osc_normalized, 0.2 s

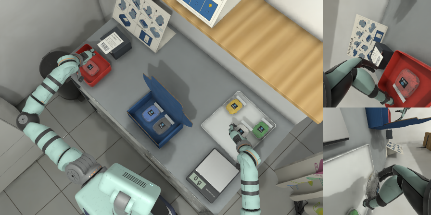R 661 -122 85, 61 -1 -79, 8 100 5, 59, tips 13 4 105, 18 75 106, 3 75 106. L 436 651 122, 3 38 -93, -100 1 -2, 76, tips 13 5 104, 18 -83 105, 3 -84 105. Base. Camera 195 -138 1511, 21 24 -95, 69 -73 -3

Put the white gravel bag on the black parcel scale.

[-0.267, -0.058, 0.003, 0.002, -0.003, 0.032, -0.10, 0.000, 0.000, 0.000, 0.000, 0.000, 0.000, 0.000, 0.000, 0.000, 0.000, 0.000, 0.000, 0.000, 0.000, 0.000, -0.89, 0.000, 0.000, 0.000, 0.000, 0.000, 0.000, 0.000, 0.000, 0.000, 0.000, 0.000, 0.000]
